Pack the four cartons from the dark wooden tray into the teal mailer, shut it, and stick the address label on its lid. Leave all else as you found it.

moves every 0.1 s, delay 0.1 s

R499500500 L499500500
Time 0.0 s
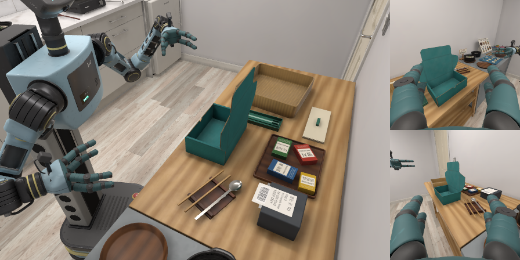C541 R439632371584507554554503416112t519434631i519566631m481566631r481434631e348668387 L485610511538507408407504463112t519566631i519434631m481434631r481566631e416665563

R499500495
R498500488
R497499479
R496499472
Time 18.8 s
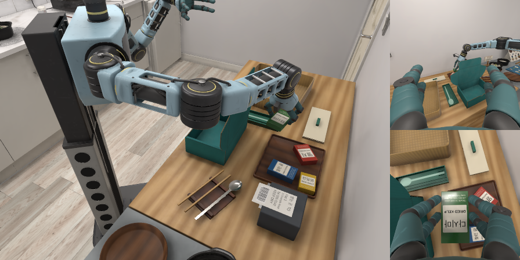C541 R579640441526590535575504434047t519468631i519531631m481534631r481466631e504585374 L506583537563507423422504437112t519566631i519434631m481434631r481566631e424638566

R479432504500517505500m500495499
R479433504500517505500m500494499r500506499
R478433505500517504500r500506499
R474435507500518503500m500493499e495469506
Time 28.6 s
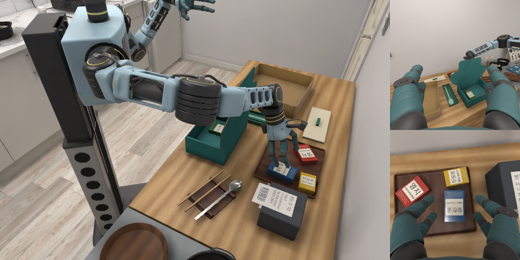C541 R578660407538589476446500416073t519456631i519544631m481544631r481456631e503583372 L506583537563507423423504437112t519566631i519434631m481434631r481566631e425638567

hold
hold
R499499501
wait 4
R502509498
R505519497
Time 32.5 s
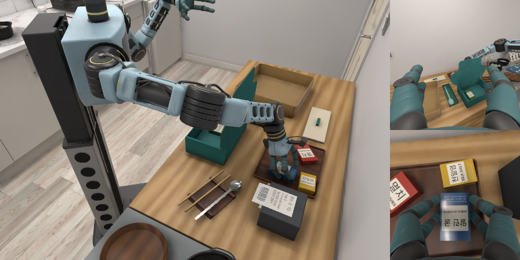C541 R581675405538589476446500416050t519467631i519533631m481535631r481465631e506591377 L506583537563507423423504437112t519566631i519434631m481434631r481566631e425638567

R482454497
R472446495499500502500e484471474
R463443492499500503500m500492499r500507499
R458444491499500504500
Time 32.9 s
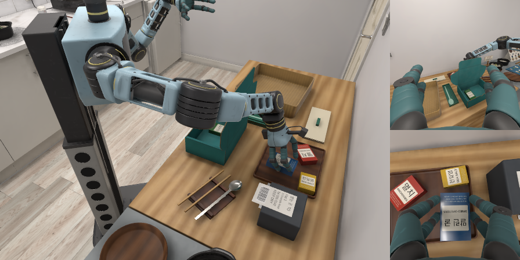C541 R577662405538589476446500416050t519467631i519533631m481535632r481465631e503584371 L506583537563507423422504437112t519566631i519434631m481434631r481566631e425638567

R456445491500500505500r500508499
R456445491500500505500m500491498
R456444491499500505500
R455444491499500505500
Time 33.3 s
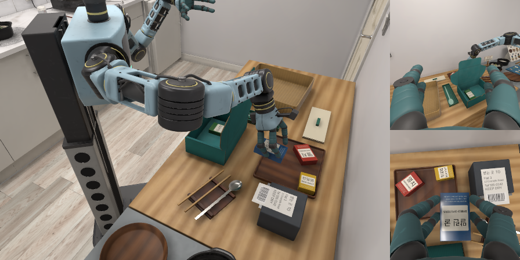C541 R563644402534591476447498415050t519467631i519533631m481535632r481465631e494577360 L506583537563507423422504437112t519566631i519434631m481434631r481566631e425638567

R455444491499500505500r500509499
R455444491499501505500
R455444491499501505500
R453446494499500505500m500490498r500510499e481492489
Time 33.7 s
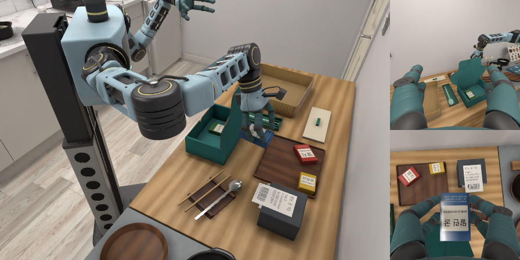C541 R549625399530592475447495415050t519467631i519533631m481535631r481465631e484574352 L506583537563507423422504437112t519566631i519434631m481434631r481566631e425638567

R450450500498499504500m500490499e483488492
R446458510496498503500e490487497
R443467522494496501500e498484503
R443480533493495499500r500511499e507480511
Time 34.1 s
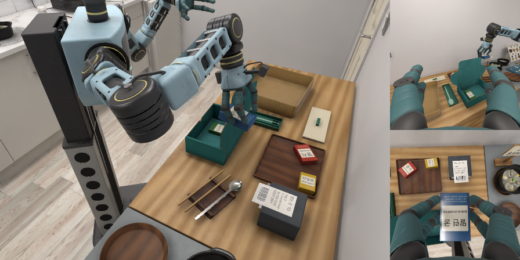C541 R533608398527593474448492415050t519467631i519533631m481535631r481465631e478571348 L506583537563507423422504437112t519566631i519434631m481434631r481566631e425638567

R446493542492494498500
R455510546494495497500m500489498
R468526547496495497500
R484540543500497497500r500511498
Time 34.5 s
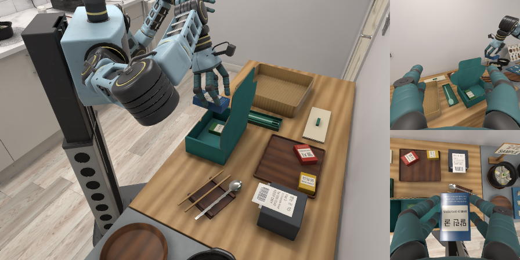C541 R515604410532589468453486413050t519467631i519533631m481535631r481465631e482564353 L506583537563507423423504437112t519566631i519434631m481434631r481566631e425638567

R498549538503498498500e530495532
R507554534505500498500r500512498
R512556531506500498500
R514557530506500498500r500512498
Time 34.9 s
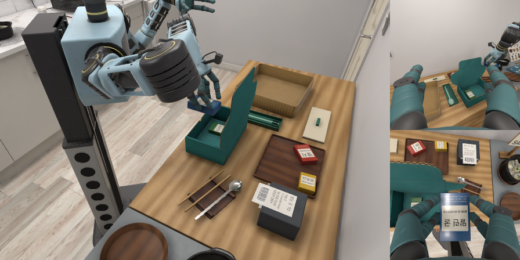C541 R513619424536588469455487412050t519467631i519533631m481534631r481465631e492561365 L506583537563507423423504437112t519566631i519434631m481434631r481566631e425638567

R515557530506500498500m500488499
R514557530506500497500
R514555529506500497500r500513498
R512549526506500497500
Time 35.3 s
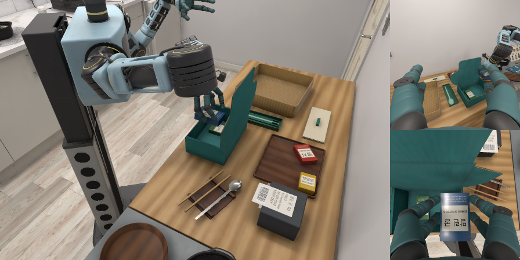C541 R518638434538589474454493412050t519467631i519533631m481535631r481466631e502567375 L506583537563507423423504437112t519566631i519434631m481434631r481566631e425638567

R510539520505500498500m500487498e513516521
R506526513
hold
hold
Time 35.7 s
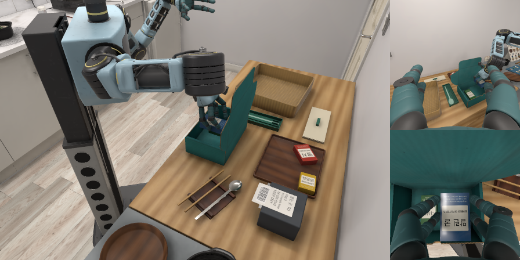C541 R522652441540589478454499411050t519467631i519533631m481535631r481466631e507573384 L506583537563507423423504437112t519566631i519434631m481434631r481566631e425638567

R499501500
Rr500514497
Rm500486497
hold
hold
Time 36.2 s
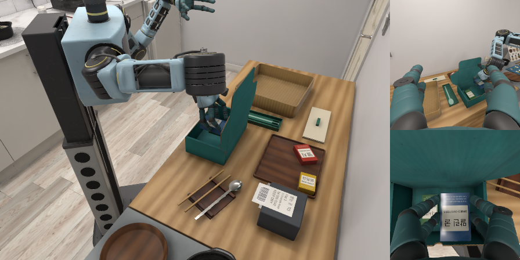C541 R522653442540589479454500411050t519467631i519533631m481535631r481466631e507573384 L506583537563507423423504437112t519566631i519434631m481434631r481566631e425639567

R499508499r500514498
R500518499
R501531498m500485498
R502539498
R501542498
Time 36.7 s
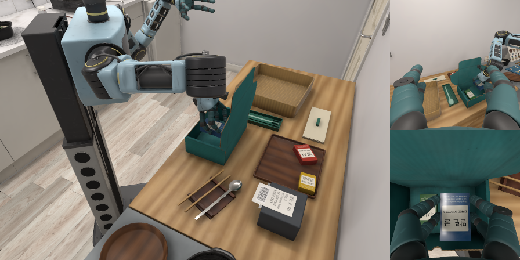C541 R523658442540589479454499411050t519467631i519533631m481534631r481466631e508576386 L506583537563507423423504437112t519566631i519434631m481434631r481566631e425639567

R500540498r500515498
R499533499
R499524499
R499513499
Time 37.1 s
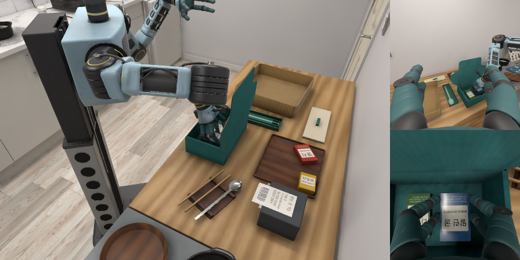C541 R523672442540589478454499411050t519467631i519533631m481534631r481466631e510584389 L506583537563507423423504437112t519566631i519434631m481434631r481566631e425638567

hold
R499501499m500484497
Rr500516497
hold
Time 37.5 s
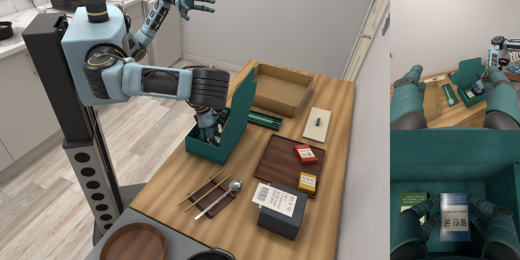C541 R523676442540589479454500411050t519467631i519533631m481534631r481466631e510586389 L506583537563507423423504437112t519566631i519434631m481434631r481566631e425639567

hold
Rt500490500i500510500m500494499r500506499
R499498499m500496499r500504499
Rm500498500r500503500
Rt500497500m500499500r500501500
R498499500m500500501r500500501
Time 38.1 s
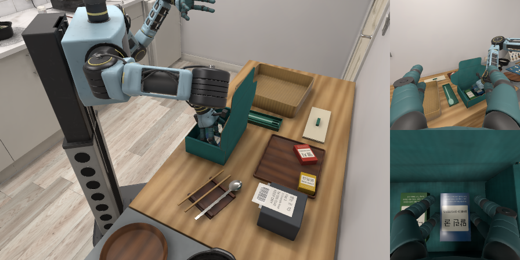C541 R523675442540589479454500411068t519457631i519542631m481535631r481465631e510586389 L506583537563507423423504437112t519566631i519434631m481434631r481566631e425639567

Rm500501500r500499500
Rm500502500r500498500
Rm500503500r500497500
R499493499t500491500i500510500m500514500r500486500
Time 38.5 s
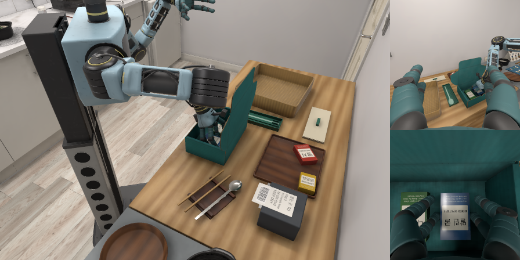C541 R523675442540589479454500411070t519457631i519543631m481537631r481463631e510586389 L506583537563507423423504437112t519566631i519434631m481434631r481566631e425639567

R497482500t500485500i500516500m500520500r500480500
R496466501i500514500e497480494
R495450503m500511499r500489499e495471491
R496439504500499499500e493466490
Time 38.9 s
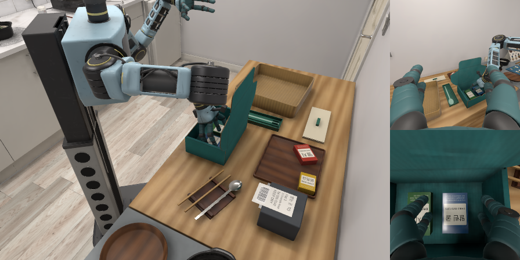C541 R522668442540589479454500411097t519443631i519556631m481555632r481445632e510583388 L506583537563507423423504437112t519566631i519434631m481434631r481566631e425639567

R498432506500497498500e491465489
R501430507500496497500e490466491
R504430508499495496500e489466493
R505430509499494496500
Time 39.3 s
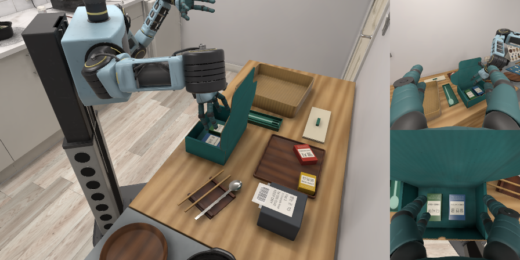C541 R522646445543588481457501410099t519442631i519558631m481558631r481443631e507571385 L506583537563507423422504437112t519566631i519434631m481434631r481566631e425638567

R506430510499494496500
R506429510499494496500
R507429509499493496500
R512431507499492496500
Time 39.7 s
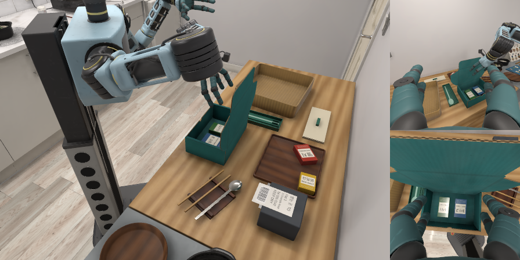C541 R524623448548586483463502407099t519442631i519558631m481558631r481442631e503561383 L506583537563507423423504437112t519566631i519434631m481434631r481566631e425638567

R520434503500489496500e485481490
R533443498502486496500e486490482
R546454491503483497500e487500475
R556469485504481497500
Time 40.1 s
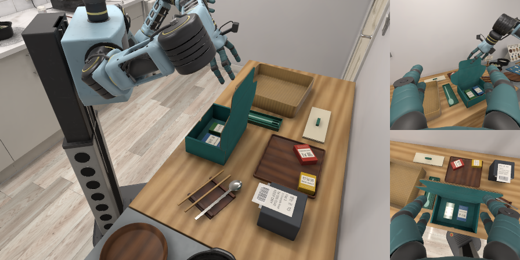C541 R532602450553584490476504403099t519442631i519558631m481558631r481442631e498555379 L506583537563507423423504437112t519566631i519434631m481434631r481566631e425638567

R562483480503480497500
R562499478503482497500
R559513478502485497500
R552526480501489496500
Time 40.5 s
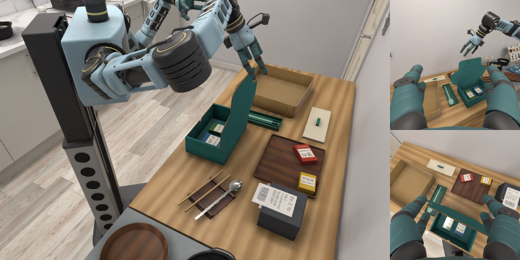C541 R552597444555583505498508400100t519442631i519558631m481558631r481442631e496559371 L506583537563507423423504437112t519566631i519434631m481434631r481566631e425638567

R544536483500493496500
R537543485499496495500
R532547487499498495500e505518498
R530548488499499495500e506518500
